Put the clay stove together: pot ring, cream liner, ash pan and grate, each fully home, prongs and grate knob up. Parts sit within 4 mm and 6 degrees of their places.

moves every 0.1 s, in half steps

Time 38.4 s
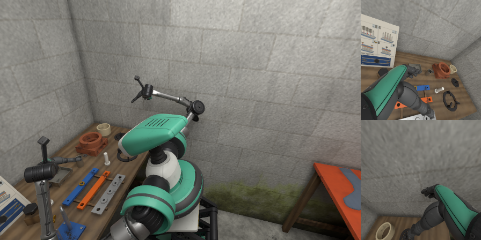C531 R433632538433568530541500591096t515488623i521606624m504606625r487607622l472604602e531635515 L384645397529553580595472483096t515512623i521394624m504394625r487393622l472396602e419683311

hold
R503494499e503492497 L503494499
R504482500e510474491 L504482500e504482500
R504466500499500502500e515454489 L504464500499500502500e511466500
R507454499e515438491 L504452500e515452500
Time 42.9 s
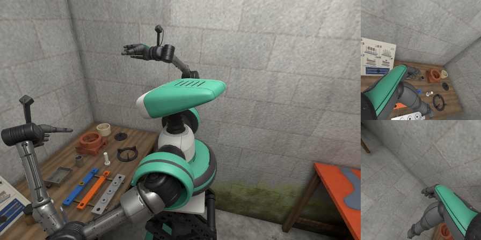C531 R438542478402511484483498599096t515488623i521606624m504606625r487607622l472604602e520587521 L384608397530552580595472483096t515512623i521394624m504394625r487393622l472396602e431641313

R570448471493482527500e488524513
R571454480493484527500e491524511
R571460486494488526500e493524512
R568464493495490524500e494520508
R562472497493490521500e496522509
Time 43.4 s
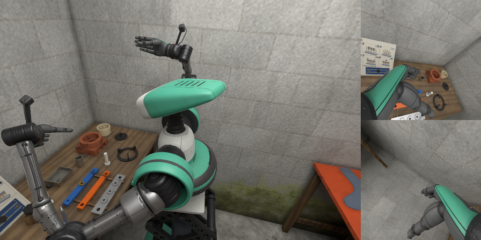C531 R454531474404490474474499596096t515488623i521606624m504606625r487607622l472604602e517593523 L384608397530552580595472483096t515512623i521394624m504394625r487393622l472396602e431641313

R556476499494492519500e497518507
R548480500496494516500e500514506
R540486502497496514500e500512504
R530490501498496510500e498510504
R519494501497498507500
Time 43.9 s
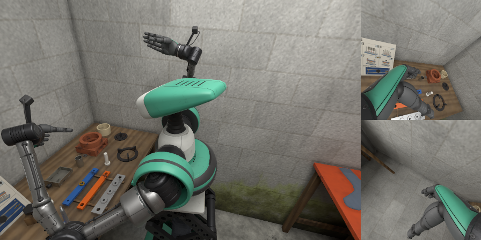C531 R466526474408476469469498595096t515488623i521606624m504606625r487607622l472604602e517596525 L384608397530552580595472483096t515512623i521394624m504394625r487393622l472396602e431641313

R510496502
hold
hold
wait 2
Li498500500m500512501r500507501l500501501
Li496500500m500543488r500533498l502518507
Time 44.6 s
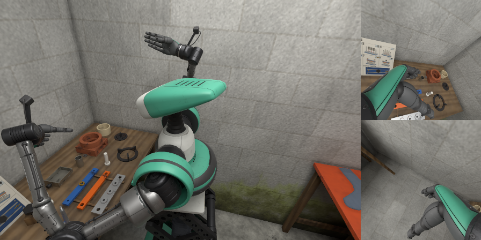C531 R467526474408475469469499595096t515488623i521606624m504606625r487607622l472604602e517597525 L384608397530552580595472483096t515512623i520394624m504402626r487399622l472397603e431641313

Li495500500m501558464r502561474l505549500
Lm502542455r502553453l507562474
Li498500500m502518467r504528453l505542452
Lm501504486r502506474l503514463
Lm500502493r500501492l500498483
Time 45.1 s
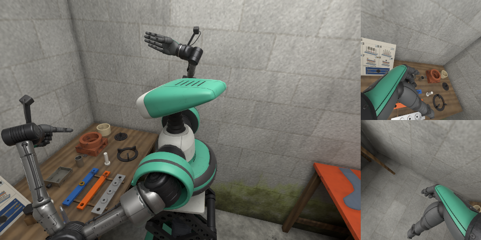C531 R467526474408475469469499595096t515488623i521606624m504606625r487607622l472604602e517596525 L384608397530552580595472483072t515512623i515395624m506456578r490460571l479462564e431641313

Lr500500495l500499494
Lm500500497 B500500497
Lr500500497 B501501487
B501503471
B502505455
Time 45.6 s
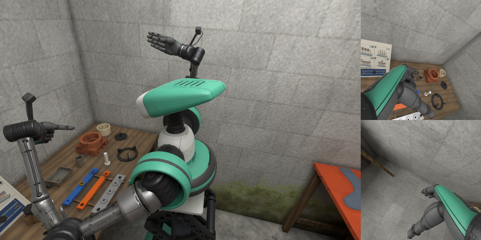C531 R470526476407475474474499597096t515488623i521606624m504606625r487607622l472604602e521596524 L384608403534552578594472478072t515512623i515394624m506456574r490460566l478461560e427641316

B502506442
B503507432
B503508427
B504508425
B504507428
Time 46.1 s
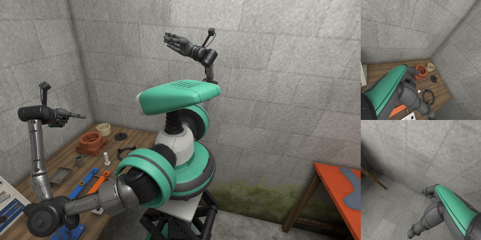C531 R488526479403475498498499600096t515488623i521606624m504606625r487607622l472604602e548597514 L386608430552552567585472456072t515512623i515394624m506456574r490460566l478461560e408641334

B503506436
B502505447
B501504461
B501503478
B501501490
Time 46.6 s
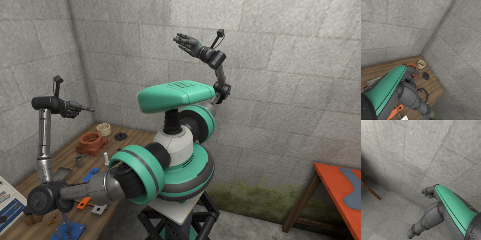C531 R498526480404475511512499599096t515488623i521606624m504606625r487607622l472604602e565596504 L390608445561553559578472444072t515512623i515394624m506456574r490460566l478461560e397641349

B503498488
B505495477
B507493464
B509491452
B511489441
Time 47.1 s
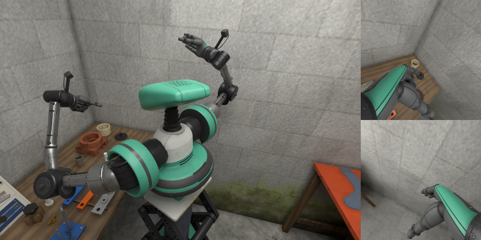C531 R507526484406475523524499597096t515488623i521606624m504606625r487607622l472604602e575596501 L396608463568552552571472435072t515512623i515394624m506456574r490460566l478461560e392641364

B513487432
B514486425
B515485421
B516484418
B516484418
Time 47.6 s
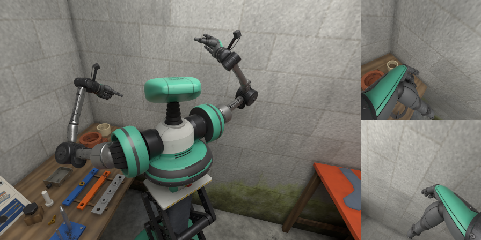C531 R527526490414475545547499589096t515488623i521606624m504606625r487607622l472604602e599596489 L414608496578552534553472420072t515512623i515394624m506456574r490460566l478461560e386641404

B515485420
B514486424
B513487430
B512488439
B510490450
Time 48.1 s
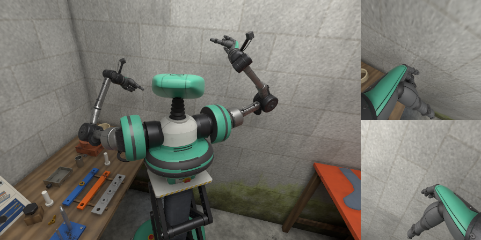C531 R551526491430475566569499572096t515488623i521606624m504606625r487607622l472604602e618596472 L444608527584553511530472409072t515512623i515394624m506456574r490460566l478461560e391641444

B508493461
B505495474
B502498487
hold
hold
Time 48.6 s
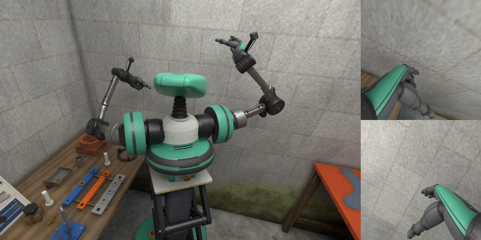C531 R557526490434475571573499568096t515488623i521606624m504606625r487607622l472604602e623597465 L452608533585553506524472407072t515512623i515394624m506456574r490460566l478461560e395641456

hold
hold
hold
hold
hold
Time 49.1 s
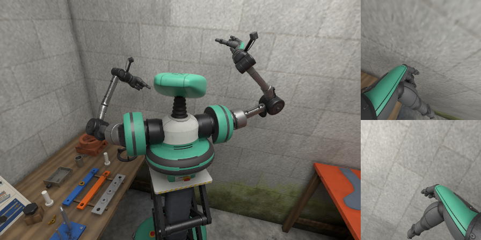C531 R556526490434475571573499568096t515488623i521606624m504606625r487607622l472604602e623596465 L452608533585553506524472407072t515512623i515394624m506456574r490460566l478461560e395641456

L480526501500494506500t500498500i500501500
L460552503501486513500t500493502i500507502
L440572504499480517500t500488501i500512501
L431578504501476520500t500487500i500515497
L424580506499476519500t500489496i500512494
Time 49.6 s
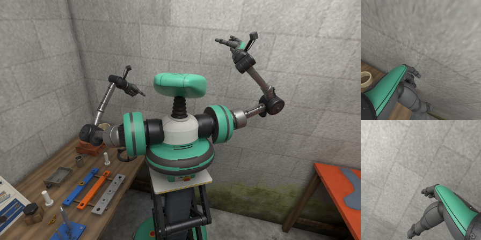C531 R556526490434475571573499568096t515488623i521606624m504606625r487607622l472604602e623597465 L439623534576563518541477412050t515498624i515411623m506456574r490460566l478461560e390645446

L422578507499474517500t500491491i500511486
L419576508502474512500t501488484i501511486
L417574507505472509500t501490486i501510490
L417576507507472505500t500489491i501510496
L420578506507472503500t500492497i500503499
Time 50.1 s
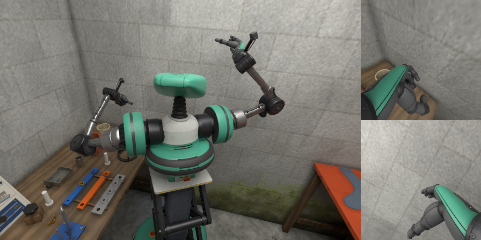C531 R556526490434475571573499568096t515488623i521606624m504606625r487607622l472604602e623597465 L418643537564567537562483423024t516481607i517428608m506456574r490460566l478461560e386650430

L424582506507472503500t500493498i501505498m500500499r500500499l501500499
L426584506504472506500t500501500i500502500m501500500r500500499l501500500
L432590507501472509500t500499500i500503500m500500501r500499500
L439592505500474511500m500500501
L450598505494476515500t501496500
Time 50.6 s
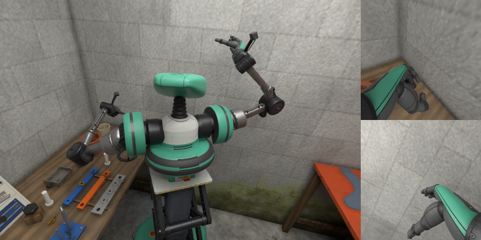C531 R556526490434475571573499568096t515488623i521606624m504606625r487607622l472604602e623597465 L399666539549570551579490439018t516477606i517431607m506456575r490459566l479461560e387655418

L458600507488476519500t501494498i501507498m500500498r500500499l500500499
L469598507481476520500t501499500i500500501m500500499r500501500l499500500
L478592506476478522500l500500501
L487584505474480522500t500501501i500497501m500500501l500500501e518518540
L493578506472482521500i500499500
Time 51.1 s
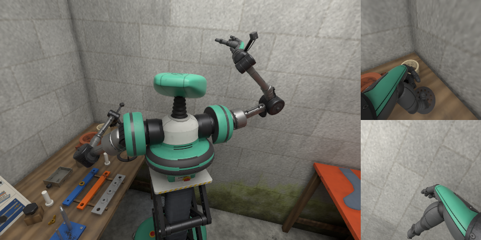C531 R556526490434475571573499568096t515488623i521606624m504606625r487607622l472604602e623596465 L392690540526586544590495456015t517475606i517432608m506456574r490460566l479461560e391661423

L496574505470484520500
L500570504468486519500
L503562503472486516500
L503550503478488512500
L502530501
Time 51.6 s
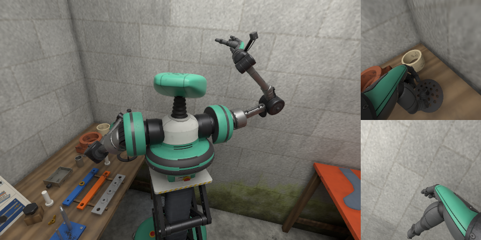C531 R556526490434475571573499568096t515488623i521606624m504606625r487607622l472604602e623596465 L391706540510596526594499467015t517474607i517432608m506456574r490460566l479461560e398665435

hold
hold
hold
hold
hold
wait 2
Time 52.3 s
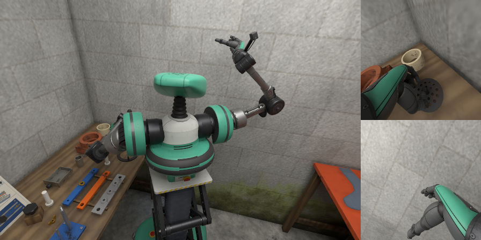C531 R556526490434475571573499568096t515488623i521606624m504606625r487607622l472604602e623596465 L391707540509597524595499468015t517474607i517432608m506456574r490460566l479461560e399666435

L501512503499500502500
L504524506497498501500
L504530506
L501526503t500497500i500503500
L501518498t500495500i500505500
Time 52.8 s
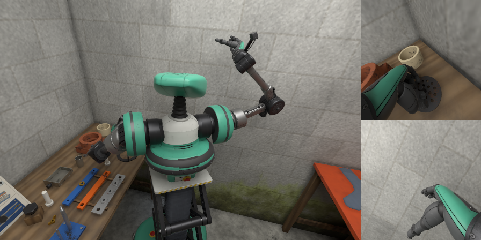C531 R556526490434475571573499568096t515488623i521606624m504606625r487607622l472604602e623596465 L392712541509597523595499468014t517474607i517432608m506456574r490460566l479461560e400667437

L501508498i500505500
Li501505500
Lt500499500i501505500
Lt500504500i501505500
Li500505500
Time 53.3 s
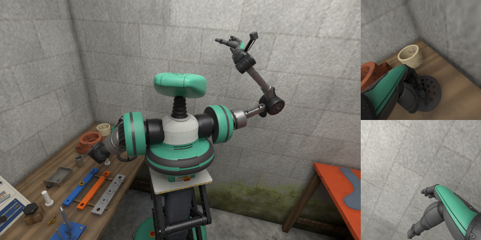C531 R556526490434475571573499568096t515488623i521606624m504606625r487607622l472604602e623596465 L392713541509597523595499468008t517472607i519441608m506456574r490460566l479461560e401667437

Li500505500
Lt500501500i501505500
Li500501500
Lt500495498i500504497m500500499r500499499l500500499
Lt501490496i502508494m500500497r500500497l501500497
Lt501486494i503513491
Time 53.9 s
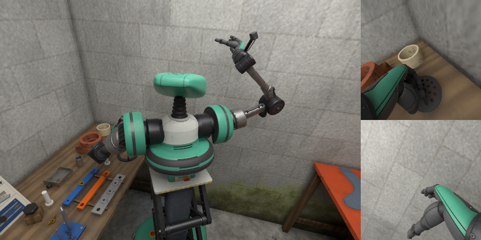C531 R556526490434475571573499568096t515488623i521606624m504606625r487607622l472604602e623596465 L392713541509597523595499468004t518469606i520445608m506456572r490460564l479461558e401667437

Lt501487494m500500497r500500497l501499497
Lt501486493i502517490m500500497r500500497l501500497
L498496499i503517489m500500497r500500497l500500498
L497480501m500500497r500500497l500500498
L499454502m500500497r500500497l500500498
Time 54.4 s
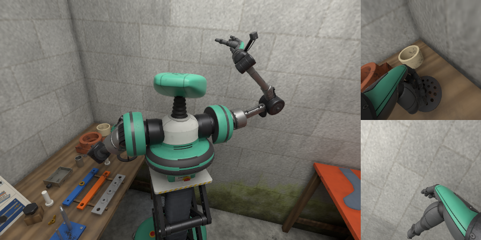C531 R556526490434475571573499568096t515488623i521606624m504606625r487607622l472604602e623596465 L392711541508597523595499468002t518467607i519444609m506456568r491460560l479461554e400667437

L505420504502498501500e485478511
L509396504i503518487m500500497r500499498l500499498
L509384504500496500500
L508384501
L497388490500496500500m500499498r499499499l500499499
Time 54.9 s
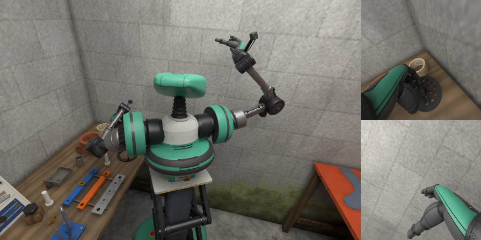C531 R556526490434475571573499568096t515488623i521606624m504606625r487607622l472604602e623596465 L394686542508597524596499471002t518467607i519444609m506456564r491459557l479460552e397662441

L483392478500496500500
L466400462500496500500e470464490
L451412450500496500500r500499499l500499499e463464474
L438428440e462468456
L430446434500498500500e463472442
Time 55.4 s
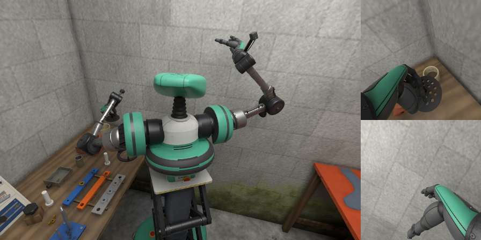C531 R556526490434475571573499568096t515488623i521606624m504606625r487607622l472604602e623597465 L382664531507597524596500474003t518467607i519444609m506455563r490458556l478458551e390654437

L423464429500496500500e464472429
L420480426
L418498425498498499500
L420516426498498499500
L428538434500496500500
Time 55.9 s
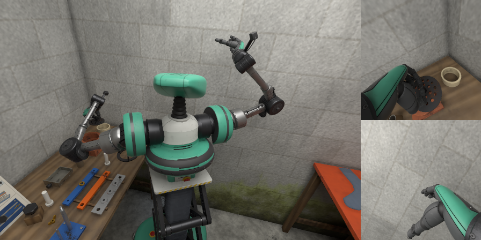C531 R556526490434475571573499568096t515488623i521606624m504606625r487607622l472604602e623597465 L364663514507597524597499476003t518467607i519444609m506455563r490458556l478458551e383647416

L437558442
L454578455500498500500
L467588469
L483582482500498500500
L494562493
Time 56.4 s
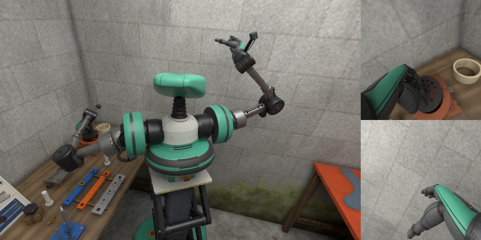C531 R556526490434475571573499568096t515488623i521606624m504606625r487607622l472604602e623597465 L352684504506597525597499477003t518467607i519444610m506455563r490458556l478458551e383646401

L501534498
hold
hold
hold
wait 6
L502494501
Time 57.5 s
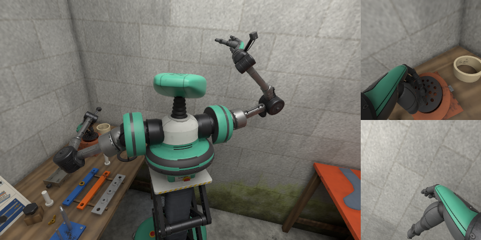C531 R556526490434475571573499568096t515488623i521606624m504606625r487607622l472604602e623597465 L353687504506597525597500478003t518467607i519444610m506455563r490458556l478458551e384648401

hold
hold
L501498498
hold
L501500498503498503500
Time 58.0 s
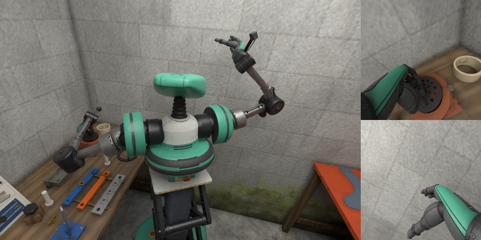C531 R556526490434475571573499568096t515488623i521606624m504606625r487607622l472604602e623597465 L353687504506597525598500478003t518467607i519444610m506455563r490458556l478458551e384648401

L503500499506500507500
L503504497506500507500
L503506499e500496494
L503508499
L500506500
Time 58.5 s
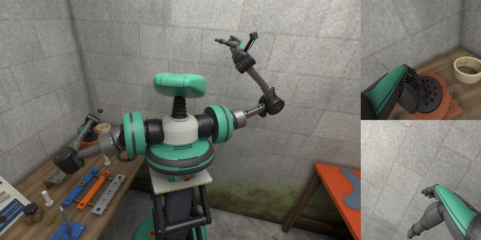C531 R556526490434475571573499568096t515488623i521606624m504606625r487607622l472604602e623596465 L353688504502596528598504478003t518467607i519444610m506455563r490458556l478458551e384648399

L501510498
L500508500
L500508500
L500506500
L501506498
